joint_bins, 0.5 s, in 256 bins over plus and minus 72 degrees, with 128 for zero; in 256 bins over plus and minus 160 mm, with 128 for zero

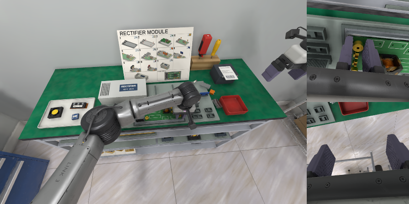R joints 102 68 -82 87 94 -109 20, 506 -494 282, 0 0 -100, 0 -100 0, 94. L joints 76 -9 -85 69 74 -91 73, 496 -165 45, 0 0 -100, 8 100 0, 21. Torso joints 280. Camera 230 -6 587, 55 -5 -84, -9 -100 0

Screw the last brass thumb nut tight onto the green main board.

128 128 128 128 128 128 128 255 126 129 129 135 127 126 139 56 128
